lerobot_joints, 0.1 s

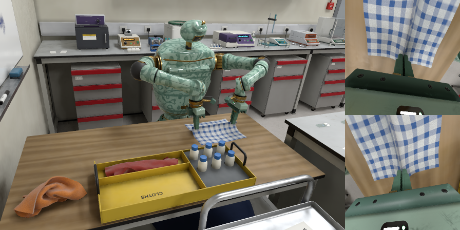R joints 120 28 -107 89 -101 88 -58, 585 -116 843, 0 11 -99, 100 -1 0, 2. L joints 119 26 -105 88 -103 89 -56, 586 98 843, 1 -11 -99, -100 -1 -1, 2. Torso joints 166. Base. Camera 1600 -640 1462, -84 32 -44, 34 94 5
{"right_j1.pos": 120.1, "right_j2.pos": 28.4, "right_j3.pos": -106.9, "right_j4.pos": 89.2, "right_j5.pos": -101.1, "right_j6.pos": 88.1, "right_j7.pos": -57.7, "right_grip.pos": 2, "left_j1.pos": 118.7, "left_j2.pos": 26.0, "left_j3.pos": -104.8, "left_j4.pos": 88.0, "left_j5.pos": -102.7, "left_j6.pos": 89.1, "left_j7.pos": -56.5, "left_grip.pos": 2, "t1.pos": 165.7, "forward.pos": 0.0, "left.pos": 0.0, "turn_left.pos": 0.0}

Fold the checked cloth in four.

{"right_j1.pos": 123.2, "right_j2.pos": 27.5, "right_j3.pos": -106.4, "right_j4.pos": 86.5, "right_j5.pos": -99.8, "right_j6.pos": 91.4, "right_j7.pos": -61.0, "right_grip.pos": 3, "left_j1.pos": 121.7, "left_j2.pos": 25.0, "left_j3.pos": -104.4, "left_j4.pos": 84.7, "left_j5.pos": -101.0, "left_j6.pos": 92.6, "left_j7.pos": -60.3, "left_grip.pos": 3, "t1.pos": 165.9, "forward.pos": -0.1, "left.pos": 0.2, "turn_left.pos": 0.0}
